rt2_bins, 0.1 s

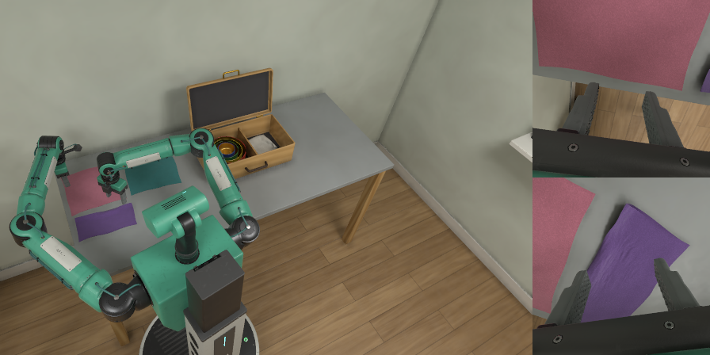R 561 59 903, 0 1 -100, -88 -47 0, 68. L 757 198 912, -1 -1 -100, -99 13 1, 47. Base. Camera -577 311 2293, 48 -46 -75, -60 -79 11

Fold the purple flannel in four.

0 126 132 130 128 128 141 89 129 128 128 128 128 128 147 128 128 128
